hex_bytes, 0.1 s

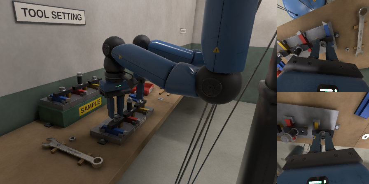R 15 283 762, 0 100 0, 17 0 99, 18. L -73 284 581, 0 100 1, -83 0 -55, 24. Base. Camera 375, 1 33 94, 100 -3 0

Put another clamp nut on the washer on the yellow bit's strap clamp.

800800800800800800E3E7FE804812800800800CF8800800800
